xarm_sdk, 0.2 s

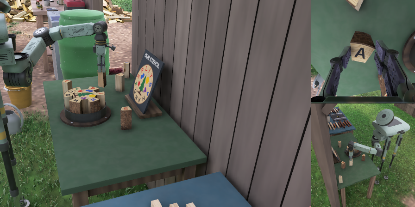R 698 102 161, 1 0 -100, -37 -93 0, 48. Base. Camera 232 -1570 775, 40 80 -44, 90 -43 4
arm.set_servo_cartesian([697.6, 102.2, 160.6, -180.0, -0.4, -21.9])
arm.set_gripper_position(341)
base.move(0.0, 0.0, 0.0)

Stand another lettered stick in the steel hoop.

arm.set_servo_cartesian([666.4, 68.3, 187.7, -180.0, -0.4, -38.7])
arm.set_gripper_position(296)
base.move(-0.1, 0.0, 0.0)
